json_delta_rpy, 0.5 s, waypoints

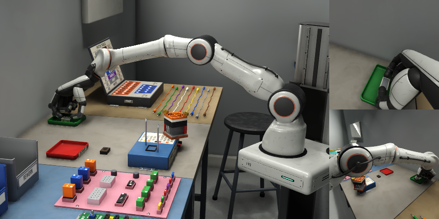R 520 -711 830, 31 21 -93, 54 -84 -1, 17, tips 24 40 155, 25 94 156, 9 62 105, -14 57 94, -30 55 85. Base. Camera 1483 868 1434, -66 -69 -29, -73 69 1

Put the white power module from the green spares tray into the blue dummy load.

{"arm": {"position": {"x": -0.4, "y": 0.1, "z": -0.4}, "grip": 0.01, "thumb": {"thumb_x": -0.1, "thumb_y": 4.8, "thumb_z": -2.1}, "index": {"index_x": 0.7, "index_y": -8.2, "index_z": -2.0}, "middle": {"middle_x": 0.0, "middle_y": -1.0, "middle_z": -5.2}, "ring": {"ring_x": 0.0, "ring_y": 0.0, "ring_z": -4.0}, "little": {"little_x": 1.0, "little_y": 0.0, "little_z": -4.0}}}
